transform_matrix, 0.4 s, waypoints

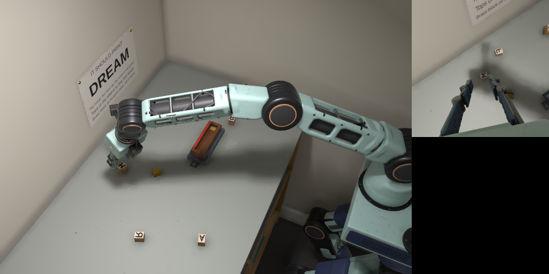R 759 226 917, 35 -12 -93, -33 -94 0, 44. Base. Camera 209 812 1916, 27 -59 -76, -90 -43 1
matrix: 0.876 -0.328 0.355 0.759 -0.304 -0.945 -0.124 0.226 0.376 0.001 -0.927 0.917; gripper: 0.044
base: 0.000 0.000 0.000

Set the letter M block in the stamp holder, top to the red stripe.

matrix: 0.875 -0.328 0.356 0.759 -0.303 -0.945 -0.126 0.226 0.378 0.002 -0.926 0.917
base: 0.002 -0.003 -0.002
